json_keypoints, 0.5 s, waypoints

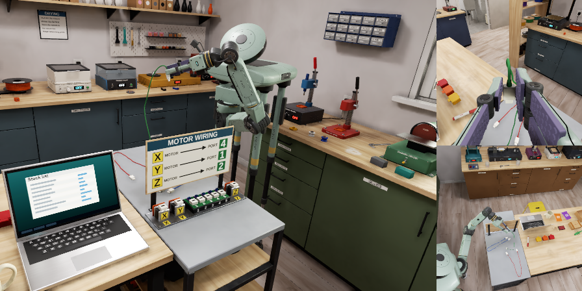R 721 23 474, 42 -82 -38, -89 -45 0, 17. Base. Camera 1684 913 704, -77 -51 -38, -58 81 9
{"arm": {"points": [671.0, 121.3, 520.1, 738.0, 30.9, 474.5, 705.0, 14.1, 474.3]}, "base": [0.0, 0.0, 0.000]}

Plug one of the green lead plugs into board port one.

{"arm": {"points": [660.3, 149.5, 592.6, 720.9, 52.7, 554.3, 702.7, 43.5, 554.3]}, "base": [0.1, 0.0, 0.000]}
